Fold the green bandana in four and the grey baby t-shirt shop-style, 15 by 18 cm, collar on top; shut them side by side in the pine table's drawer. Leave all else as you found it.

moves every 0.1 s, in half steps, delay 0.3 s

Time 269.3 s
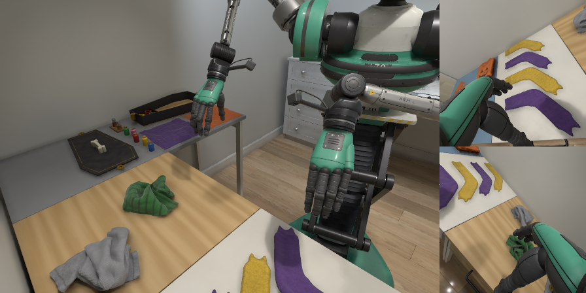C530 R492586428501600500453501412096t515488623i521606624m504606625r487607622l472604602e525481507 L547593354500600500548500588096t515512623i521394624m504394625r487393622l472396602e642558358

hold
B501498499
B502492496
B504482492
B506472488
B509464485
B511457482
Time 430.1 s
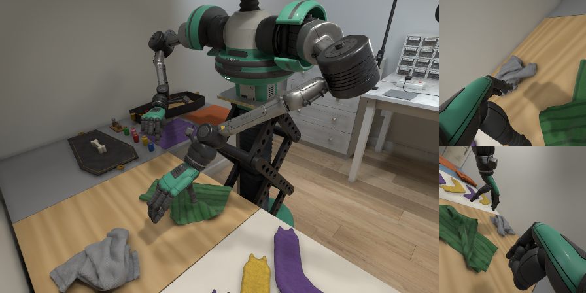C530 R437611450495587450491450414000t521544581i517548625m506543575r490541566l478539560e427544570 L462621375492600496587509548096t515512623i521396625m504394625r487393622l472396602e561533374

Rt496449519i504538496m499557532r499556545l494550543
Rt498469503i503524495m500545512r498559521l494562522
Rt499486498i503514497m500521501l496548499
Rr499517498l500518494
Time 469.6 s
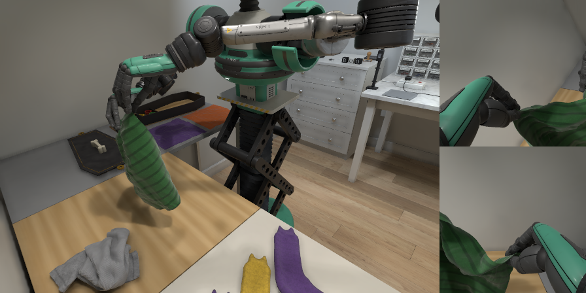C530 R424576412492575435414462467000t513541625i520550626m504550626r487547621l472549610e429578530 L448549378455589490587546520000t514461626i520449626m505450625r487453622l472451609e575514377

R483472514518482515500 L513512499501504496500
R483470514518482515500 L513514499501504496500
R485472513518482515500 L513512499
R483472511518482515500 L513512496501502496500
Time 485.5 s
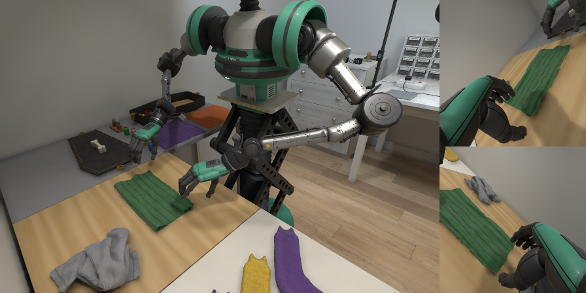C530 R424627448482594470456465417066t515507624i521588625m504588625r487588621l472590609e434567564 L475627397466594496593535509065t515493625i521413626m504413626r487412622l472411609e597571399

R492482500510470499500 L504482496499520490500
R490482501511470497500 L504482499499520490500
R489484500511470497500 L503482497499520490500
R489484500510470499500 L503484500499520490500
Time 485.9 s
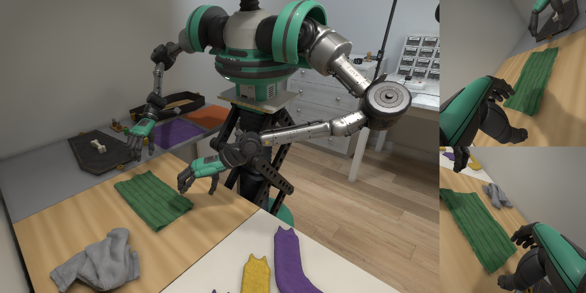C530 R423623448489596473474471408070t515504624i521589625m504589625r487589621l473588609e428558564 L477623397471596499596529495069t515495625i521411625m504411626r487410622l473411609e595562391

R490486499510472499500 L503486500500520489500
R487486499510472499500 L503488500501520490500
R486488497510470499500 L501488499500520492500
R486490497510470499500 L501490499499520490500
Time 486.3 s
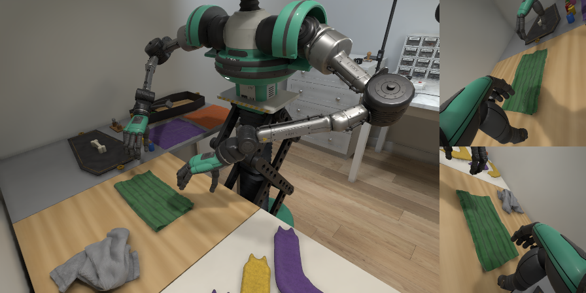C530 R421620448495598479494478403070t515504624i521589625m504589625r487589621l473588610e423550562 L477620397478598501596522482069t515495625i521411625m504411626r487410622l473412609e592556387

R486492497511470497500 L501490499499518490500
R486494497510472496500 L501494499499518490500
R487494496508474497500 L500494500499516493500
R490496496507478499500 L500498500499514493500
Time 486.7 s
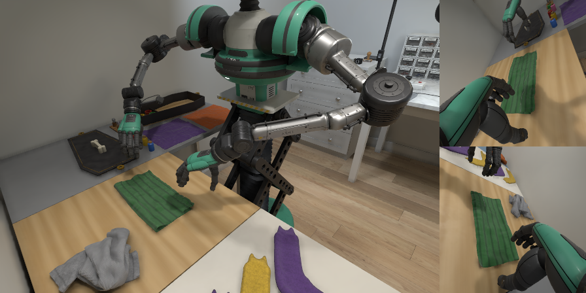C530 R419618448499599485513485402070t515504624i521589625m504589625r487589621l473588610e420547558 L478618397485599503594515468069t515495625i521411625m504411626r487410622l473412609e589555385

R491496494506484500500 L501498499500510494500
R494498497503490500500
hold
L500500500500500500500
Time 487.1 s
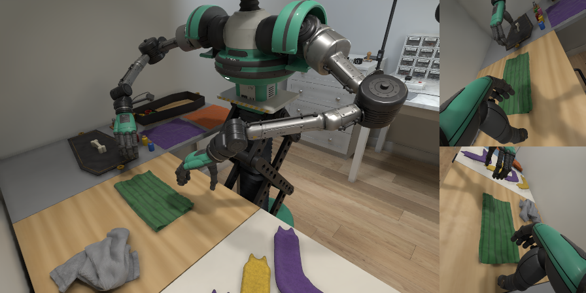C530 R416617447503600491530490405070t515504624i521589625m504589625r487589621l473588610e419548554 L478617396491600504590510458069t515495625i521411625m504411626r487410622l473412609e586556384

hold
hold
R500500489500498500500t500505500i500495500m500495500r500495500l499499500 L490500507500502500500t500495500i500505500m500505500r500505500l500502500
R500502475500494500500t500506500i500498500m500499500 L479500516499506499500i500502500m500501500l500502500
R501502456501490501500t500503500m500498500r500498500l499502499e488512455 L463502526499508499500t500499500m500501500r500502500l500499499
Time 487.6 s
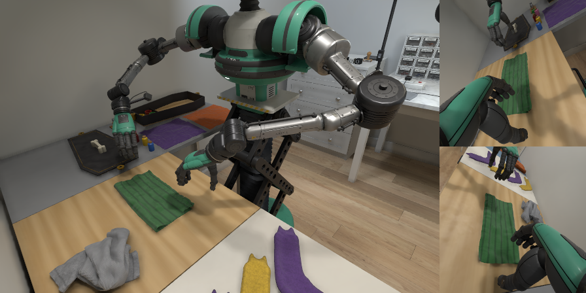C530 R416617447503600492533491406070t515504624i521589625m504589625r487589621l473588610e418549552 L479617396492600504590509457069t515495625i521411625m504411626r487410622l473412609e585556384

R504504445501488501500t500503500i500498500m500499500r500499500l500503499 L452502531499510499500t500498500i500501500m500501500r500501500l499497499
R504504434501484501500t500509500i500494500m500496500 L444506537499512499500t501492500i500505500m500504500
R505508429503482500500t500502500i500499500m500499500 L441508540499514499500t500499500i500501500m500501500
R504510428501480501500t500498500i501500500m500499500l499503499 L441510540499516499500t500493500i500505500m500503500
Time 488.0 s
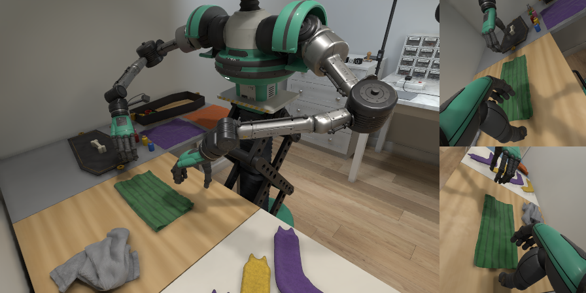C530 R416618441503600492537492408063t515509624i521587625m504587625r487585621l473584611e417550547 L474618400493600504588508453064t515492625i521413625m504413626r487414622l474416611e581558383

R505512432503480503500t500495500i500501500 L442512538497516497500t500503500i500499500m500500499
R507514436503482503500 L446514534497516497500e431514505
R508514441501482501500 L451514533499514499500m500499500
R511518449501482501500 L458516529499514499500
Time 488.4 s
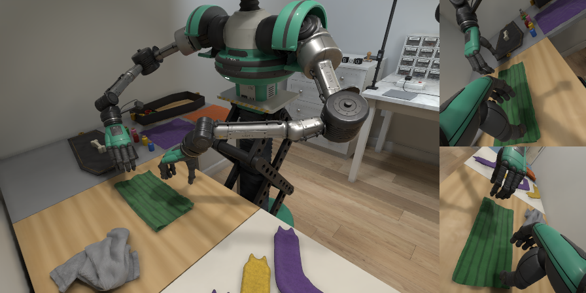C530 R417620427503600494549493413058t515511624i521584625m504585625r487585621l473584611e416555532 L462620408495600504583507444054t515486625i521418625m504416626r487415622l473416611e568564384

R510516453501480501500 L462516527499516499500
R513516459501482501500 L468518521499514499500
R513518462501484501500 L470520519499512499500
R514524466501490501500 L475524514499508499500
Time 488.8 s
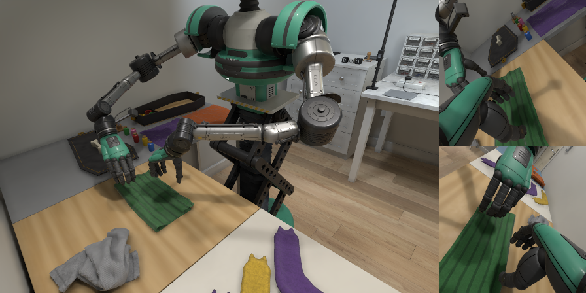C530 R418623416503600496560495420060t515509624i521584625m504584625r487585621l473584611e417559516 L452623414497600503577504436059t515490625i521416625m504415625r487415622l473416611e555567385

R517528469501494501500 L477528514500506500500
R517532472 L482532513499504501500
R517534474500498503500 L482536513
R513534479500498503500 L486534509499502499500
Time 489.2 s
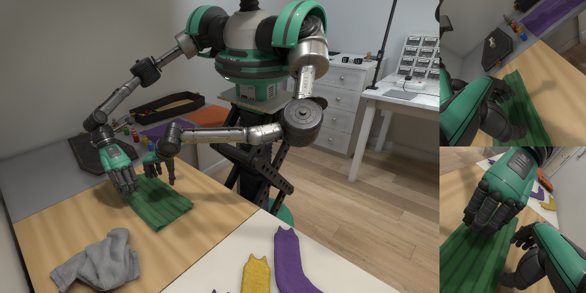C530 R421627408503600498568496426060t515509624i521584625m504584625r487585621l473584611e421561504 L446627417498600502572503430060t515490625i521416625m504415625r487415622l473416611e546569388

R510532484500496500500 L489532506
R506526491500498500500 L494526503500502500500
R503522497e508500489 L499522501
R500518500 L501518501
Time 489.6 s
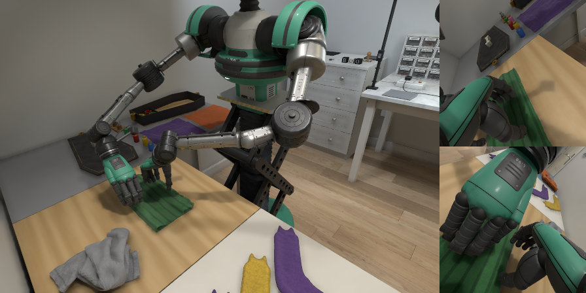C530 R424634403502600498569497427060t515509624i521584625m504584625r487585621l473584611e426563497 L443634419499600502570502429060t515490625i521416625m504415625r487415622l473416611e541572392

R499516501 L500516500
R501514501 L499514501
R500512500 L500512500
R500510500 L500510500
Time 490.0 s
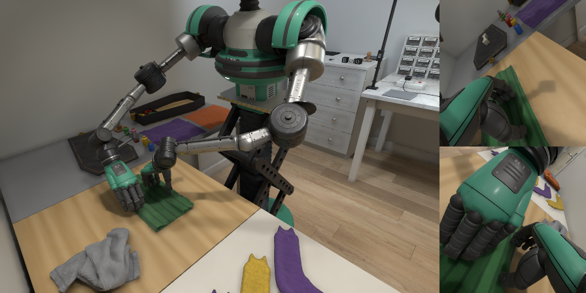C530 R424639402502600498569497428060t515509624i521584625m504584625r487585621l473584611e428564493 L443639420499600502570502428060t515490625i521416625m504415625r487415622l473416611e539574394

R500508500 L503508500
L503508500
L501510499t500501500
R499508501
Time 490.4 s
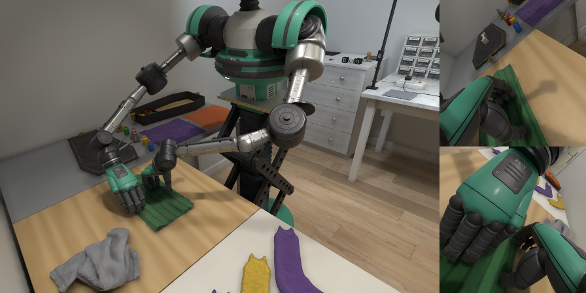C530 R424641402502600498569497428060t515509624i521584625m504584625r487585621l473584611e429565492 L442641420498600502570502428060t515490625i521416625m504415625r487415622l473416611e539574395

hold
hold
Rt500504500i500499500m500499500r500495500l499502498 Lt500497500i500501500m500501500r500505500l499498499
Rt500511500i500495500m500497500r500494500l499497498 Lt500490500i500505500m500503500r500506500l499503499
Rt501517499i500492500m500496500 Lt501484499i500508500m500504500
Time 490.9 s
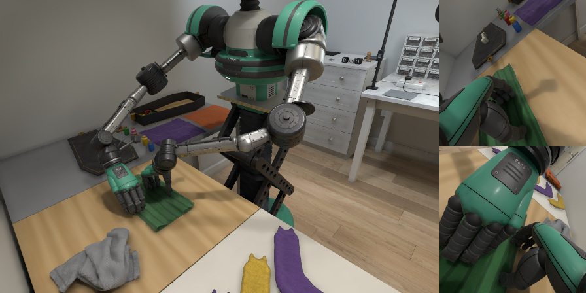C530 R424641402501600498569498428060t515509624i521584625m504584625r487585621l473584611e430565492 L442641420499600501570502428060t515491624i521416625m504415625r487415622l473416611e539574395

Rt501519498i500491499m500495499r500497500l500497499 Lt501481498i500509499m500505499r500503500
Rt501517498i500491499m500494499r500495500l500496500 Lt501482497i500509499m500506499r500504500l500503499
Rt500508499m500494499r500493500l500494500 Lt501491498i500507499m500506499r500506500l500506499
Rt500501500i500497500m500495500r500493500l500494500 Lt500499500m500505500r500507500l500507500
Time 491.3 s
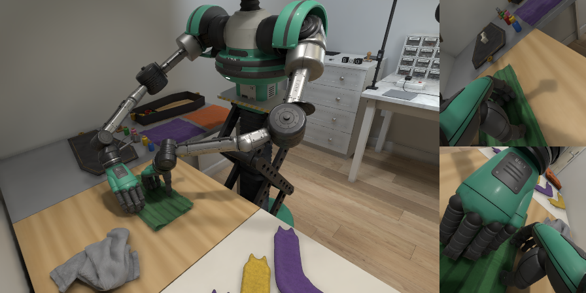C530 R424641402501600498569498428051t515515624i521579625m504582625r487580621l473581609e430565492 L442641420499600501570502428052t515486624i521420625m504418625r487420622l473420610e539574395

Rt500498501m500496500r500494500l500494500 Lt500503501i500503500r500506500l500505500
Rt500497501 Lt499504502m500502501r500504500l500504500
Rt500496501r500498500 Lt500504502i500500501
Rt500494501i500501500m500501500r500501500l500501500 Lt500506502i500499501m500500501r500499500l500499500
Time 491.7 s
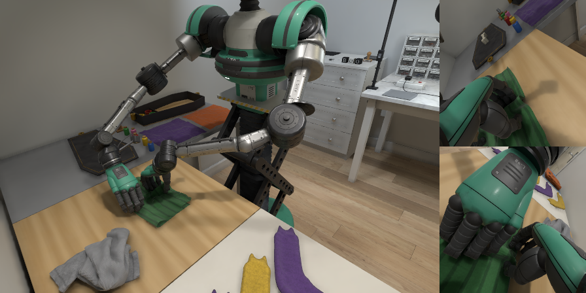C530 R424641402502600498569497428029t516529622i521572625m504575624r487573621l472575609e430565492 L442641420498600502570503428029t516470622i521427624m504425624r487427622l472425609e539575395

Rt500491502i500504501m500503501r500505500l500505500 Lt499510501i500497500m500498500r500495500l500494500
Rt500489502i500505501m500504501r500508500l500508500 Lt499512501i500495500m500497500r500493500l500492500
R499506501t500489502i500505501 Lt500511501m500497500r500494500
Rt499489501 Lt500510501i500496500
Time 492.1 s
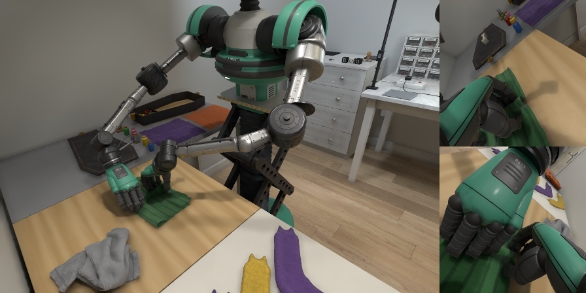C530 R424641402502600498569497428030t515528623i521572625m504573624r487570621l472572609e430565492 L442641420498600502570503428030t516472623i521428625m504426625r487430622l472428609e539575395

Rt499489501i500501500 Lt500510501
Lt500510501
Rt500497500i500497499m500498500r500498500l500498500 Lt501504501i500502500m500502500r500502500l500502500
Rt500505500m500499500r500493500l500493500 Lt501497500i500501500m500501500r500505500l500505500
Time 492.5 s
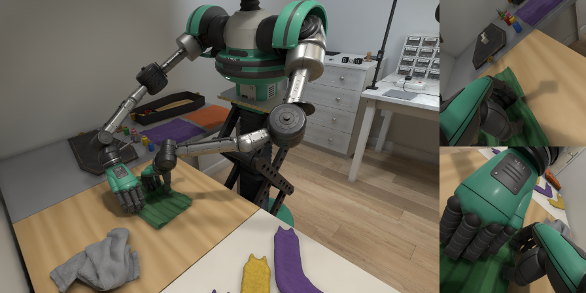C530 R425641402502600498569497428041t515521624i521577626m504576625r487577621l472579609e430565492 L442641420498600502570503428041t515479624i521423625m504423625r487423622l472421609e539574395

Rt501511498i500494499m500498499r500494500 Lt501489499i500504500m500502500
Rt501516497i500493499m500497499l500496500 Lt502483497i500507499m500503499
Rt501516497i500493499m500496499 Lt502483497i500508499m500504499r500502500
Rt501512498i500494499m500496500r500498500l500498500 Lt501487497i500508499m500505499r500503500l500503500
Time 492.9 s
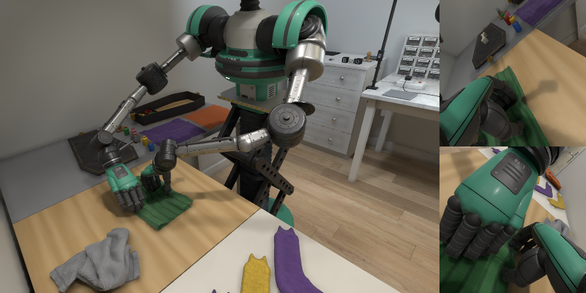C530 R424641402501600498569498428041t515519624i521574625m504575625r487573622l472575609e430565492 L442641420498600501570502428042t515481624i521423625m504424625r487426622l472424609e539574395

Rt501506499m500496500r500496500l500497500 Lt500494499m500504500r500504500l500504500
Rt500500501r500496500l500496500 Lt500500501i500503500r500504500l500505500
Rt499496502i500500501r500496500l500496500 Lt500504502r500504500
Rt499495502m500500501r500498500l500498500 Li500501501m500501501r500503500l500503500
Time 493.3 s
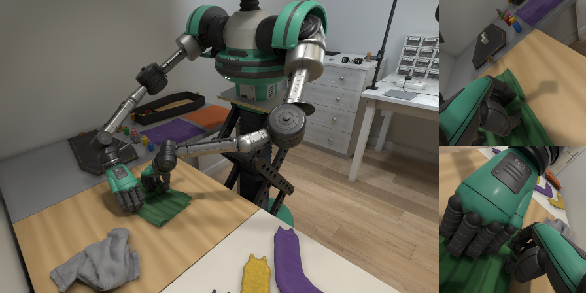C530 R424641402502600498569497428017t516536621i521567624m504571624r487570621l472571609e430565492 L442641420498600502570503428017t516463621i521431624m504430624r487429622l472427609e539575395

Rt499493502i500502501r500501500l500501500 Lt499504502i500500501r500503500
Rt499492502i500503501m500501501r500501500 Lt500499500i500503500m500502500l500502500
Rt500499500i500500501r500498500l500498500 Lt500494498i500505499m500504499r500502500l500502500
Rt500505499i500497499m500499500 Lt500496499r500502500l500503500
Rt501507499i500496499m500498500 Lt500500501i500501500m500502500
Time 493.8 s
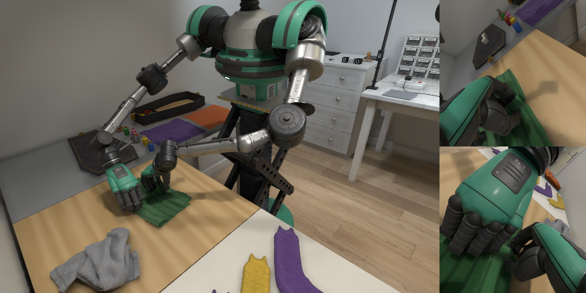C530 R424641402502600498569497428018t516534622i521566625m504569625r487566621l472568609e430565492 L442641420498600502570503428018t516465622i521433625m504432625r487434622l472432609e539575395

Rt501510497i500494498m500497499 Lt500498500i500502500m500502500r500502500
Rt501509497i500495499m500497499r500499500l501499500 Lt501494498i500504499m500503500l501501500
Rt500507498i500495499m500497500l501498500 Lt501493497i500505499m500503500r500502500l501502500
Rr500499500 Lt500494498i500505499m500503500
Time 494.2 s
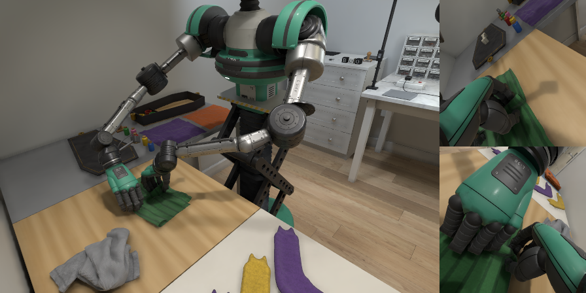C530 R424641402502600498569497428014t516537622i521564624m504568625r487564621l472566609e430565492 L442641420498600502570503428010t516461622i521437624m504435624r487437622l472435609e539575395

Rm500498500r500498500 Lr500502500l500502500
Rt500504499i500496499m500498500r500498500l500498500 Lt500496499
Rm500498500r500498500 Li500504500m500502500l500501500
Rm500498500 Lt500495499r500501500l500501500
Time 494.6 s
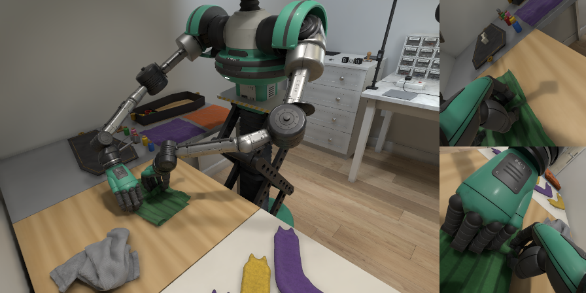C530 R424641402502600498569497428004t516544620i521560624m504565624r487563621l473564609e430565492 L442641420498600502570503428002t516456620i521440623m504439624r488439622l473437609e539575395

Rt500505498i500495499m500498500r500499500l500499500 Lr500501500l500501500
Rm500498500r500499500 Lt500496499m500502500r500502500l500502500
Rr500499500l500499500 Lr500502500l500502500
Ri500495499m500498500r500499500 Lt500494498i500505499m500503500r500502500
Rt500506498 Lt500493497i500506498m500503499l500501500
Rr500499500l500499500 Ll500501500
Ri499494498m500498499 Lt501492497m500503499r500501500
Rr500499500
Rt500506498
